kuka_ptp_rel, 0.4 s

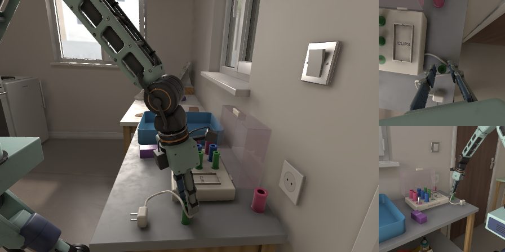R joints 11 31 3 109 12 29 -40, 553 -39 68, 22 10 -97, 39 -92 -1, 38. Torso joints 299. Base. Camera 504 -469 415, 9 94 -32, 100 -8 5

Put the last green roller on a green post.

PTP_REL {A1 -0.02, A2 0.07, A3 -0.02, A4 -0.13, A5 -0.01, A6 0.11, A7 0.02}
GRIP(19.9)
